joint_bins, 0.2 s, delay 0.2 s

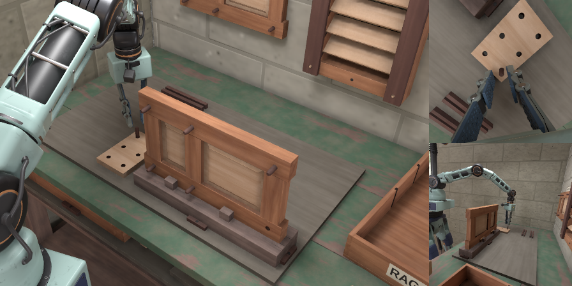R joints 2 64 24 62 -26 60 -19, 658 98 105, -2 -3 -100, -67 74 -1, 25. Torso joints 441. Base. Camera -294 -431 878, 74 24 -62, 32 -95 2

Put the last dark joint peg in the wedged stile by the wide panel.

128 129 128 127 128 128 128 47 128 128 128 128
